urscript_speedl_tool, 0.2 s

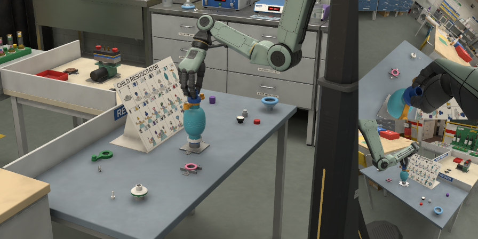R 42 755 2057, 0 100 0, -59 0 -81, 19, tips 20 35 149, 31 73 150, 9 74 150, -14 52 67. Base. Camera 994, -1 39 92, 100 2 0

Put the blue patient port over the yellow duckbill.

speedl(in_tool([0.000, 0.000, 0.000, 0.00, 0.00, 0.78]), a=5)
rq_move(248)
set_thumb([0.000, 0.005, -0.005])
set_index([0.000, 0.000, -0.005])
set_middle([0.000, 0.000, 0.000])
set_ring([0.000, 0.000, 0.000])
set_base([0.000, 0.000, 0.00])
